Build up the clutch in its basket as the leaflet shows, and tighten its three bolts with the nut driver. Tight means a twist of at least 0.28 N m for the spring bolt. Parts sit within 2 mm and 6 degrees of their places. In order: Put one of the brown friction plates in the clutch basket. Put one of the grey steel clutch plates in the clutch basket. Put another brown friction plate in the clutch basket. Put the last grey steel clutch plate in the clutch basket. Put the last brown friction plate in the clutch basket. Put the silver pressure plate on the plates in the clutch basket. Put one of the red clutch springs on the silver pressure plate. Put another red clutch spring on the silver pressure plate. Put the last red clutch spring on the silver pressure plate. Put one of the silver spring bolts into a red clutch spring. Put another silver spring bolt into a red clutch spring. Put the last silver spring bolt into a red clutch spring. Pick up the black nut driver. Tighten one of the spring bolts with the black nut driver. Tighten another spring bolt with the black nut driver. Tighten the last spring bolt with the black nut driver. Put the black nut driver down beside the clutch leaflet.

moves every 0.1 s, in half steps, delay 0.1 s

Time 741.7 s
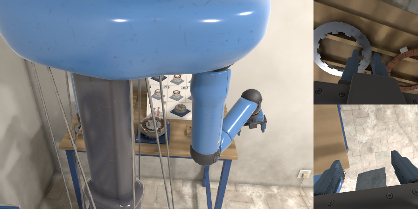C534 R609700495524593527597477495094e543661420 L411727543500600500495500600021e438661468

hold
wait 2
L500488500
L504476498
L524466499504506502500
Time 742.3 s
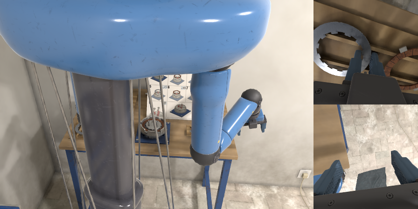C534 R609700495524593527597477495094e543661420 L411727543500600500495500600019e438661468

L548460497512512504500
L576466494516520506500
L600476493520526507500
L610482493518532505500
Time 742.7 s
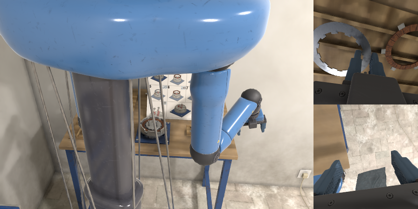C534 R609700495524593527597477495094e543661420 L421719543497600508504492600019e441661460

L610484491514536500500
L610480491510538496500
L610476491506540494500
L610472489500544492500
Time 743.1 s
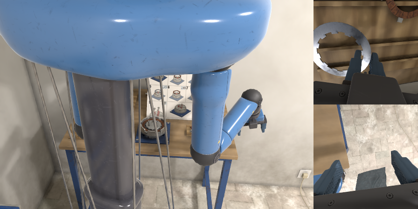C534 R609701495524593527597477495094e543661420 L446715541499598520530481593019e440661449

L610468487496546492500
L610470485494546492500
L610472487494546494500
L610478487492542500500
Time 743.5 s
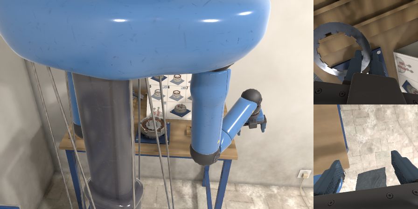C534 R609700495524593527597477495094e543661420 L470708538510598517559480579019e438661452

L612484487492540504500
L612492487492538506500
L606500489492536510500
L590512491494530510500
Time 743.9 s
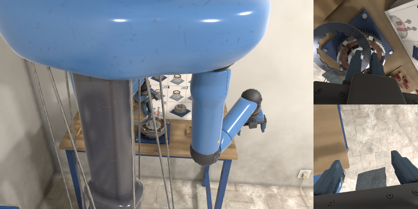C534 R609700495524593527597477495094e543661420 L494705535512599508580485558019e444661464

L568522494496522508500
L536534495496512504500
L510538498
L500524500
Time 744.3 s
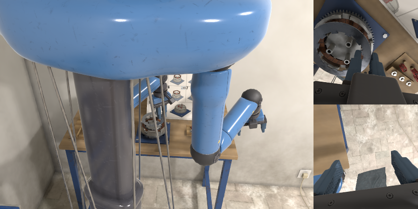C534 R609701495524593527597477495094e543661420 L509710533506600503590493544019e452660472

hold
hold
hold
L500504500502500498500
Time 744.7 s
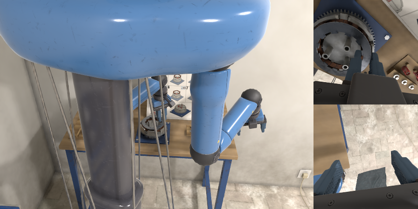C534 R609700495524593527597477495094e543661420 L509713533507600503590493544019e452660472

L498510500504500494510
L498508500504498494506
hold
L500498500500500500500
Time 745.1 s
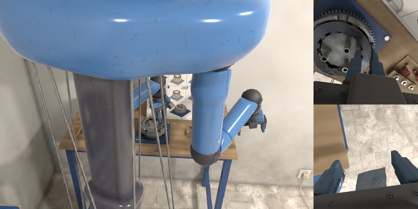C534 R609701495524593527597477495094e543661420 L509715533510599505589489544019e450660470

hold
hold
hold
hold
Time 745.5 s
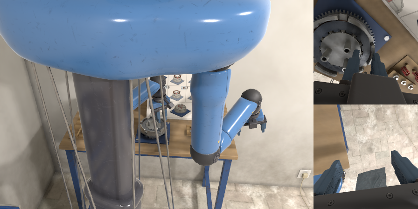C534 R609701495524593527597477495094e543661420 L509715533510599505589489544025e450660470

hold
L500474500
L496450502
L474446507504490498500
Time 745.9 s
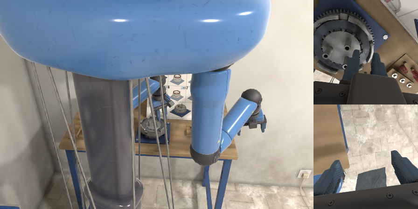C534 R609700495524593527597477495094e543661420 L509711533510599505589489544025e450660470

L450456515510478496507
L423472524514466494500
L403486529514460492500
L395496531514458492500
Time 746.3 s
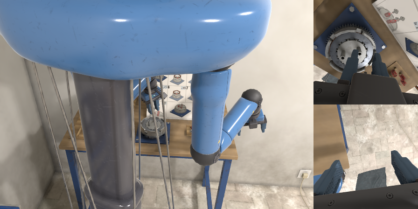C534 R609701495524593527597477495094e543661420 L496703537512598515578482559032e445661466

L395500533512456494500
L397502531508456494500
L397504529506456496500
L397508529502456496500
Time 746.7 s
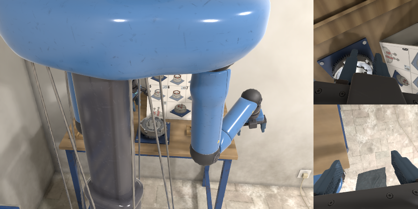C534 R609700495524593527597477495094e543661420 L473703544510596526554473580032e439661456

L395510527496458496500
L393512527492458498500
L395516525486458498500
L397520523480458497500
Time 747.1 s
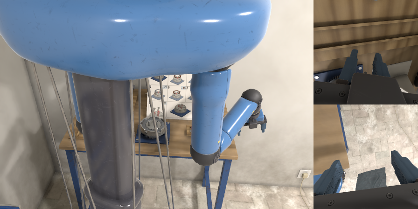C534 R609700495524593527597477495094e543661420 L450705550505597524525475594032e440661456

L397522523478458499500
L399530521474458501500
L407536519474460501500
L434536514480472501500
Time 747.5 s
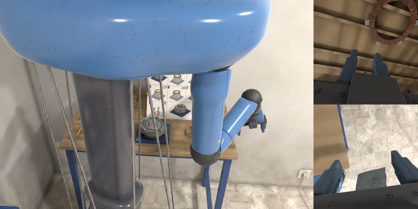C534 R609701495524593527597477495094e543661420 L428711555501600508493492599032e439661469

L462534507488484502500
L484520502
L496506498
L500500498500500500500
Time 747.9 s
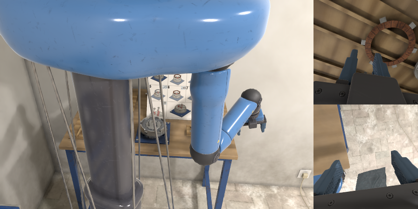C534 R609700495524593527597477495094e543661420 L420717556500600500483500598032e437659478

hold
L498502502
L488520500500498500500
L478538495
